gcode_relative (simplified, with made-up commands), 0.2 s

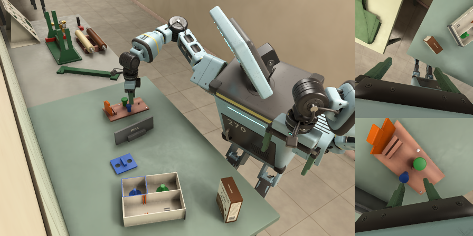R 272 -558 1003, 0 -1 -100, -73 -69 1, 49. L 362 236 1263, 0 0 -100, 0 -100 0, 110. Base. Camera 972 373 1843, -57 -51 -64, -69 72 4

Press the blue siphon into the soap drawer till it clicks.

T1 G91 G1 X7.3 Y0.7 Z-0.6 A-0.2 B0.1 C-7.9 S48.9
